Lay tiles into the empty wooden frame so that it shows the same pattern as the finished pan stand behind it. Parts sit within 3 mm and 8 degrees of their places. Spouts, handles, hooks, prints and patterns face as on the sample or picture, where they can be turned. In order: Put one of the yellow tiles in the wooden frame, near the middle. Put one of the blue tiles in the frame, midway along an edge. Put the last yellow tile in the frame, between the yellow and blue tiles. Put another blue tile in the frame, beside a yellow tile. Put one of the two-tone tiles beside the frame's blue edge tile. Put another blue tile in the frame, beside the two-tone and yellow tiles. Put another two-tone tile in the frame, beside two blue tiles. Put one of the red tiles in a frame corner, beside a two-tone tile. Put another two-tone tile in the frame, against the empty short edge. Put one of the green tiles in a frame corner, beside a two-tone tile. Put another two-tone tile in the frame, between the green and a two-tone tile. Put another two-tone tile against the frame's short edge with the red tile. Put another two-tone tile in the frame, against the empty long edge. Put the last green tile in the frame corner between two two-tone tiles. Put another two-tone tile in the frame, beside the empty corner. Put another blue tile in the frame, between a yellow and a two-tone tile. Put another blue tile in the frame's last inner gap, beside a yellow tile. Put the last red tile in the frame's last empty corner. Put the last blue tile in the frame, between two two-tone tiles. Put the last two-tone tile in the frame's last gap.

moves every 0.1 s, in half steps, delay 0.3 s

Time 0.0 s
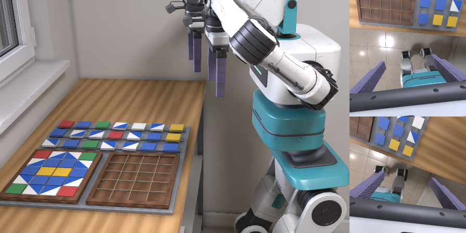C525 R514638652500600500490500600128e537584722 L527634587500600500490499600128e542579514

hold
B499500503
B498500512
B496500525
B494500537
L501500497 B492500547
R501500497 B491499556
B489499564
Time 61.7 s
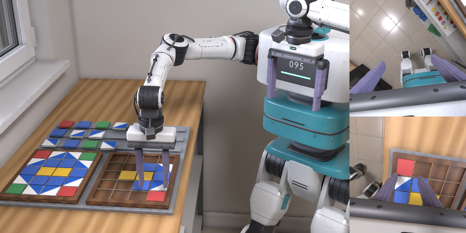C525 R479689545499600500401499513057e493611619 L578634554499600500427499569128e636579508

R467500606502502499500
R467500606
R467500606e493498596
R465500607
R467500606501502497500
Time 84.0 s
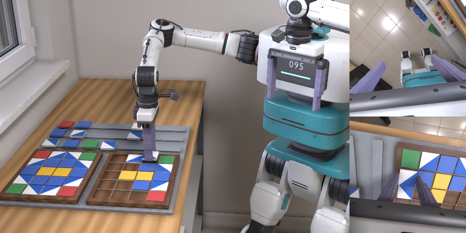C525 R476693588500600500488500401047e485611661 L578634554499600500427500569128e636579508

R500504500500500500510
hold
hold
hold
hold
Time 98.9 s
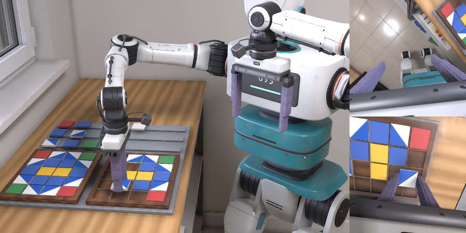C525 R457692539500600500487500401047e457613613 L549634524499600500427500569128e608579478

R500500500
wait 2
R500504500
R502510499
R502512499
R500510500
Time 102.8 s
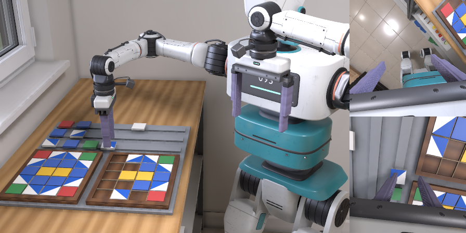C525 R440690611500600499494499400057e478625677 L550634524499600500427499569128e608579478

hold
hold
hold
R500506500
R500514500
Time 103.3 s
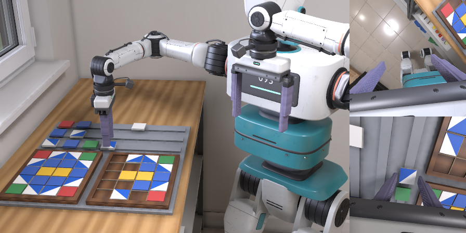C525 R439692615500600500495500400057e479626679 L550634524499600500427499569128e608579478

R498520501
R498520501
R500514500
R500506500
R500502500
hold
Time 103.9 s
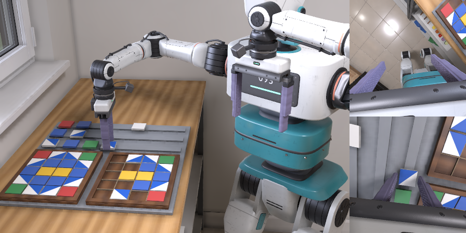C525 R438696615500600500495500400057e479626679 L549634524499600500427500569128e608579478

R500500500502500499485
hold
hold
hold
hold
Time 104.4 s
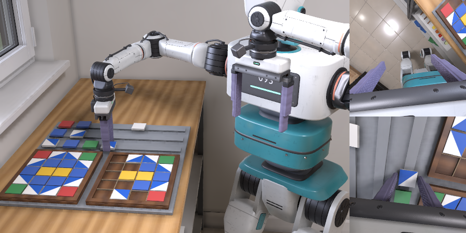C525 R438697615500600500495500400057e479626678 L549634524499600500427500569128e608579478

hold
R500496500
R500488500500502500500
R502476489
R504464471
R507464449500502500500
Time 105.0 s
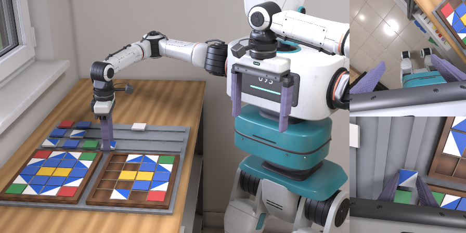C525 R438696615500600500494500400047e479626678 L549634524499600500427500569128e608579478

R507474427
R509488414499502498500
R510496407e455472431
R512498404498502501500e459468428
R512498404499504503500
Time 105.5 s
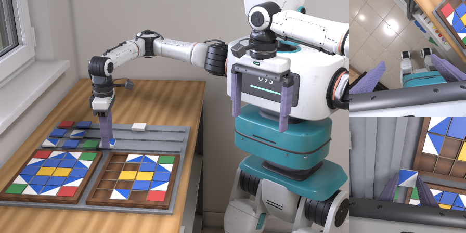C525 R440689600500600500493500400047e470622668 L550634524499600500427500569128e608579478

R512500406
R512500406497502499500
R510502407497502499500
R511504409500502500500
R508508416e488488421
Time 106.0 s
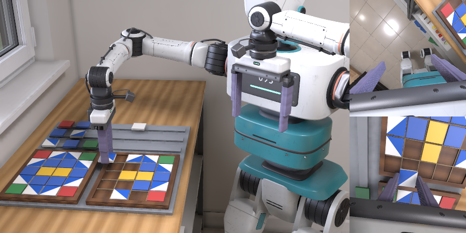C525 R443688574500600500490500400047e460615647 L549634524499600500427500569128e608579478

R507514431498502501500e494492436
R506516453
R504512475498502501500
R500506487
hold
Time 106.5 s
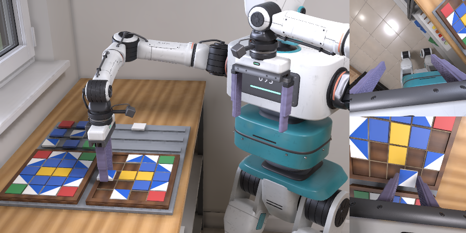C525 R445691554500600500488500401047e457613627 L550634524499600500427500569128e608579478

hold
hold
R501504502
R501510502
R501514502
R500512500
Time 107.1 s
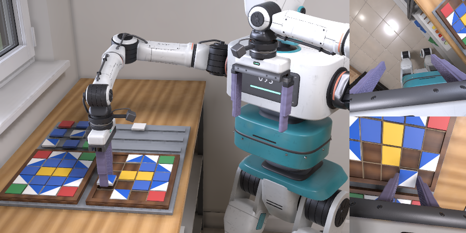C525 R445693552500600500488500401047e456614626 L550634524499600500427500569128e608579478

R500508500
R500504500500500500510
R500502500
hold
hold
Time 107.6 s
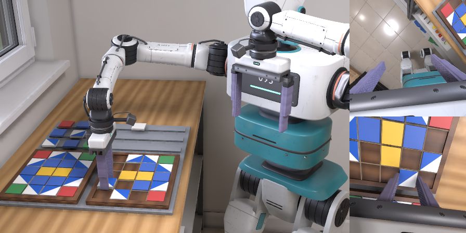C525 R445695552500600500488500401047e456615626 L550634524499600500427499569128e608579478

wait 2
R500492500
R498482505
R492472524
R483468547
R474476569500498500500
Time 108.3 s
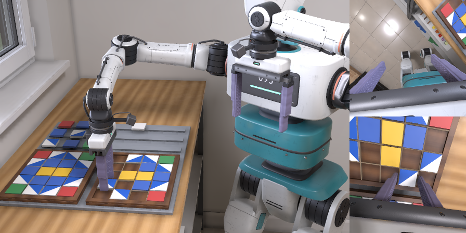C525 R445694552500600500488500401057e456614626 L549634524499600500427499569128e608579478

R470488586
R468496593e516506579
R468500597e521510580
R466500598502498499500e526512576
R465502596
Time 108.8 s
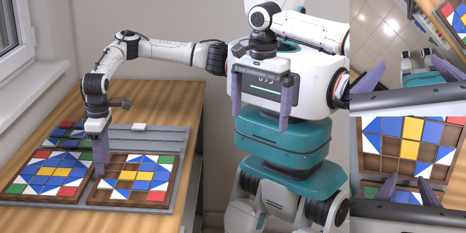C525 R439688569500600499489499401057e459615644 L549634524499600500427499569128e608579478

R467500595
R467500595
R467502595
R467506589501498502500
R473512576
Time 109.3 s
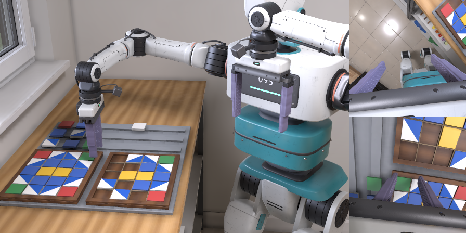C525 R430689598500600500490500401057e467620664 L549634524499600500427499569128e608580478

R480516561
R486514537502500499500
R492510518
R496506508
hold
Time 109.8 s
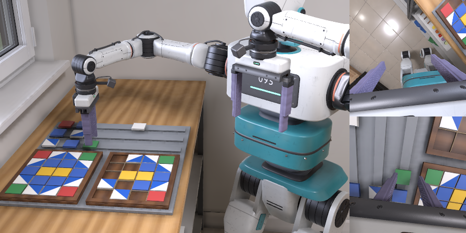C525 R423691616500600500491500400057e474624673 L550634524499600500427499569128e608580478

hold
hold
R501506497
R499514498500498500500
R500518500
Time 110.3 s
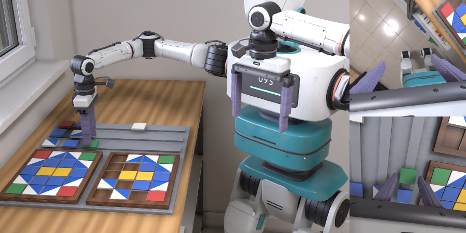C525 R423692618500600500491500400057e474624673 L550634524499600500427499569128e608580478

R500518500
R500512500
R500506500
hold
hold
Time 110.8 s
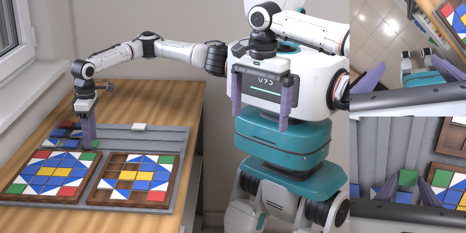C525 R423696618500600500492500400057e473625673 L549634524499600500427500569128e608580478

R500500500500500500485
hold
hold
hold
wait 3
R499492498
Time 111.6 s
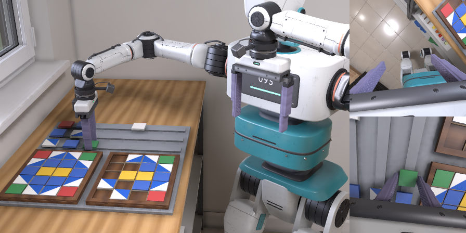C525 R423697618500600500492500400047e473625673 L550634524499600500427499569128e608580478

R502482493
R506468476
R512462457500502500500
R518472434
R523484413e470474453
R528494402e467470444
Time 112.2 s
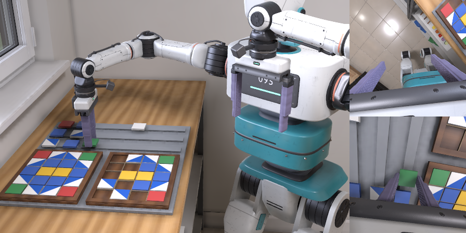C525 R424692614500600500491500400047e472623671 L549634524499600500427500569128e608580478

R527498400
R527500400498502501500
R527500400
R527500400
R529500400499502498500
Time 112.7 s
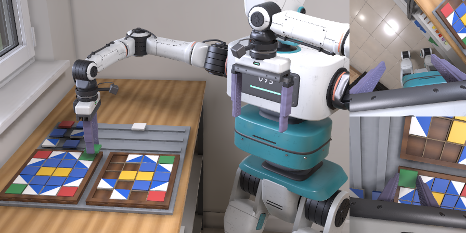C525 R430688590500600501490501400047e463617655 L550635524500600500427500569128e608579478

R529500400
R527500400e487488413
R525500401e493486413
R526506407e498492413
R522510420498502501500
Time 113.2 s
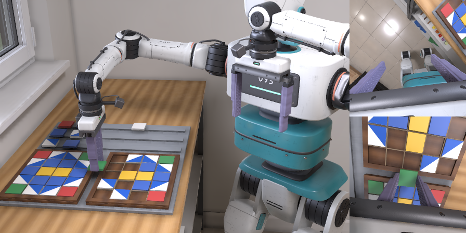C525 R438689562501600500489501401047e457613632 L549634524499600500427500569128e608579478

R517514436
R511514462
R504508482
R502504493
R499500498
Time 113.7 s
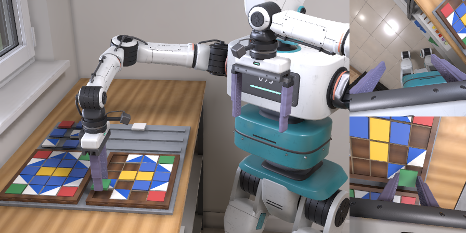C525 R443691541501600500488500401047e457613613 L550634524499600500427500569128e608579478

hold
hold
R500504500
R500508500
R500512500
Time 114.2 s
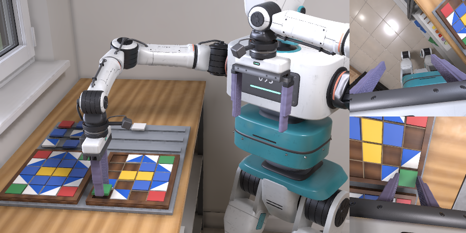C525 R444692539500600500488500401047e457614613 L550634524499600500427500569128e608579478

R500510500
R500508500
R502504499501500502510
R502502499
R500502500500500500500
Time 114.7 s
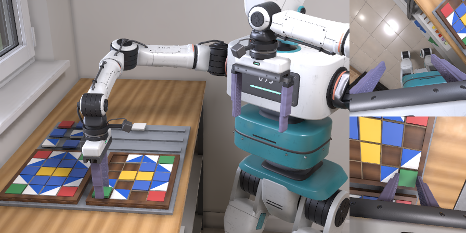C525 R444694539500600500488500401047e457615612 L549634524499600500427499569128e608579478

hold
hold
hold
R501492502500506500500
R498484507500514500500
R491474522500524500500
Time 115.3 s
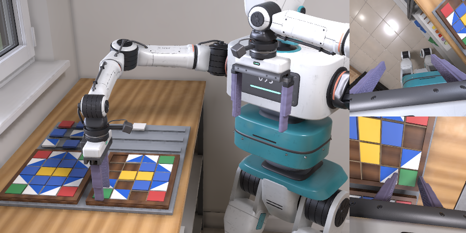C525 R444695539500600500488500401057e457615612 L550634524499600500427499569128e608579478

R484472544500530500500
R477480564500534500500e498486558
R470490579500536500500
R468496586499536498500
R467500591502534499500
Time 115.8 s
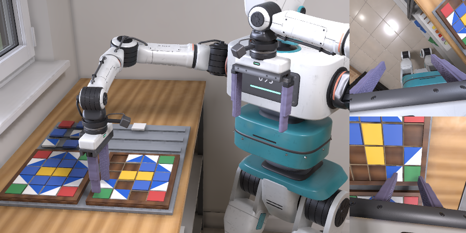C525 R441689546500600500469500405057e457612621 L550634524499600500427499569128e608579478

R467500591502534499500
R467500589502536499500
R467500589500536500500e517506568
R467500589500534500500
R469500588502534499500
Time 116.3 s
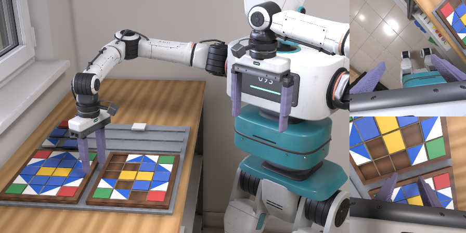C525 R433689570500600500439500421057e459615643 L549634524499600500427499569128e608579478

R469500588502534499500
R467500589500534500500
R467500589500536500500
R467500589503536501500
R467500589503534501500
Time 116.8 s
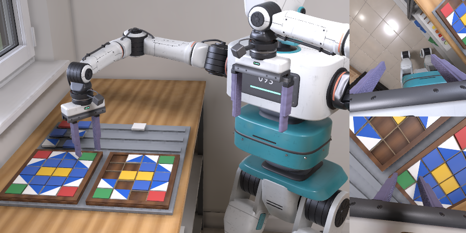C525 R423689597500600499415500448057e465618660 L549634524499600500427499569128e608579478

R467500589502534499500
R467502589500536500500
R468504586500536500500
R471506583502534499500
R475512571503532501500
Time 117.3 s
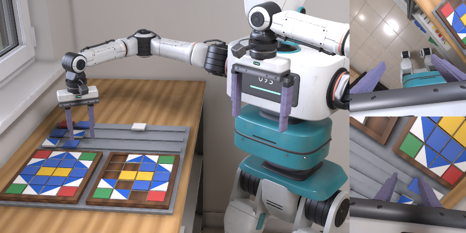C525 R415689619500600500403500476057e471623670 L550634524499600500427499569128e608579478

R480516554501530502500
R487512535500524500500
R492508518500514500500
R496504506
hold
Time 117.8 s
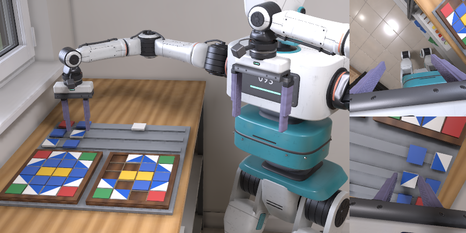C525 R409691638500600500400500506057e474624674 L550634524499600500427499569128e608579478

hold
R499508498
R499516498
R500520500
R500520500
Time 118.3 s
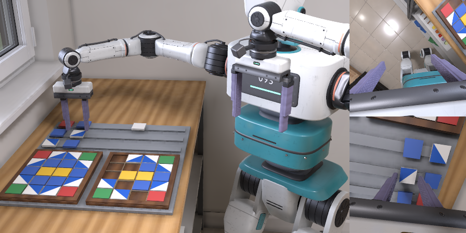C525 R408692639500600500401500510057e474624674 L550634524499600500427499569128e608579478

R500514500
R500508500
hold
hold
R500500500500500500485
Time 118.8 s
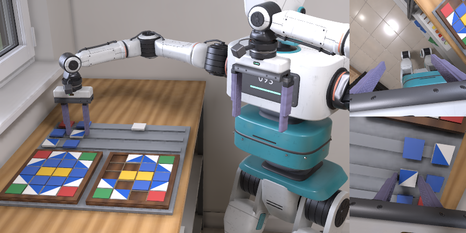C525 R408697639500600500401500510057e474624674 L549634524499600500427500569128e608579478

hold
hold
hold
hold
hold
R500498500
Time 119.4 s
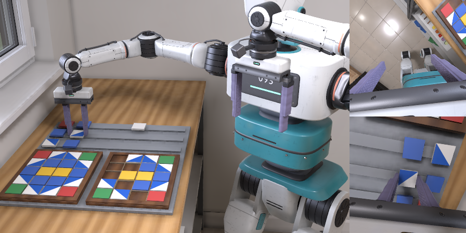C525 R408697639500600500401500510047e474624674 L550634524499600500427500569128e608579478

R502490499
R502480495
R512468481
R526460461
R543468437500502500500
R554484420
R559496412
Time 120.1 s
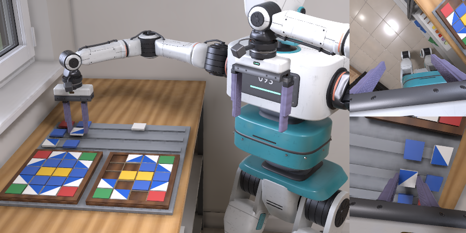C525 R411691635500600500401500510047e475624674 L549634524499600500427500569128e608579478

R560498410
R562500409
R562500409e480484469
R562500409499502498500e474478463 Le500494500
R560500408e473478457
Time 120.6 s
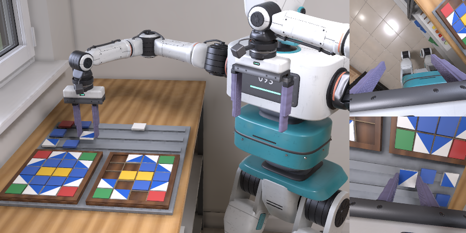C525 R426689611499600500401499511047e472623671 L549634524500600500427500569128e608579478

R559502410e470482447
R558506415e472482446
R550512428e476482447
R539516443
R524514466
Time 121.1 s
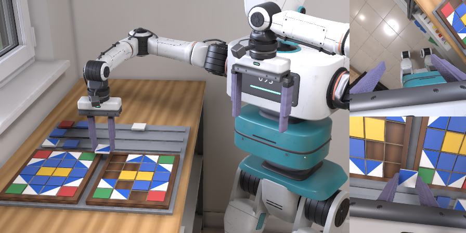C525 R441689589500600501401500512047e464617658 L550634524500600500427500569128e608579478

R511510483
R504506494
hold
hold
hold
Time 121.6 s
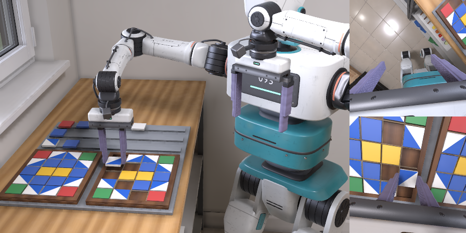C525 R448692578500600500401500512047e461616651 L549634524499600500427500569128e608579478

R500504500
R500508500500502500500
R500510500
R500510500
R500508500
R500504500500500500510
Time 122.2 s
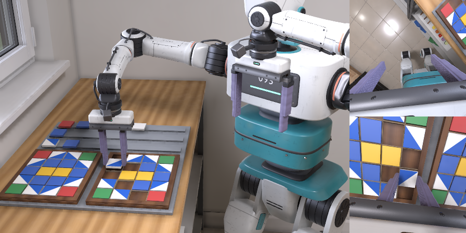C525 R448694578500600500401500513047e461616651 L549634524499600500427500569128e608579478

hold
hold
R500500500
hold
hold
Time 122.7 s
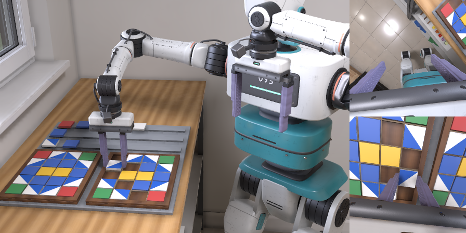C525 R448695578500600500401500513057e461616651 L550634524499600500427499569128e608579478

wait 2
R498492501
R493482505
R480474520
R464470537
R447478552
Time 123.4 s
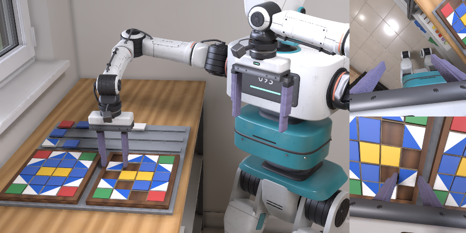C525 R448693578500600500401500513057e462616652 L549634524499600500427499569128e608579478

R432490564500498500500
R426498572
R424500573
R424500573
R424500573
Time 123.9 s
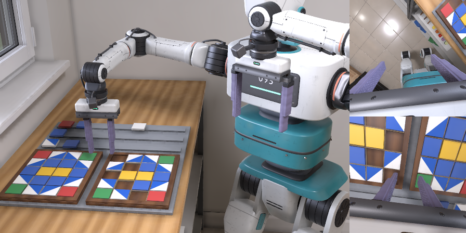C525 R431689595501600499401501512057e466619661 L549634524499600500427499569128e608579478

R426502570501498502500
R429506567e503498501
R439512559e499494496
R453514545
R470514528
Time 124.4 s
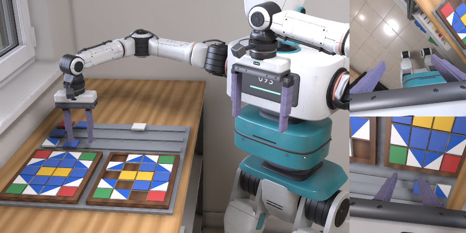C525 R413689613501600499401501511057e467620664 L550634524499600500427499569128e608579478

R484510514
R493506505
hold
hold
hold
